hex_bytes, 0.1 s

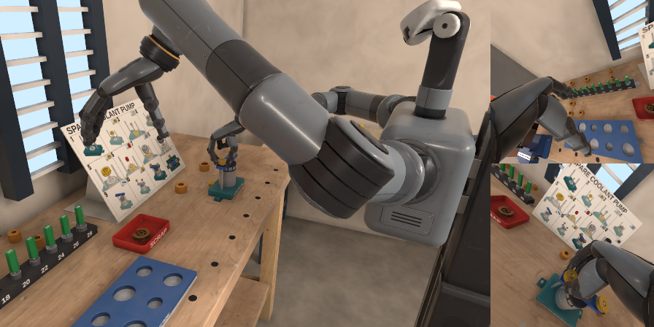R -50 457 1051, 0 100 -1, -97 1 23, 21, tips 16 29 123, 25 67 124, 6 65 124, -13 41 58. L -195 215 600, 0 100 0, 98 0 19, 96, tips 17 13 122, 29 -106 123, 6 -107 125, -18 -107 121. Base. Camera 588, 2 41 91, 100 -5 0

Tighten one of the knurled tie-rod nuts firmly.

8018068007F1806AA4EF18008008008008008008008008007FF80C7F6800800800800800800000800800800800800800800800800800800800800800800
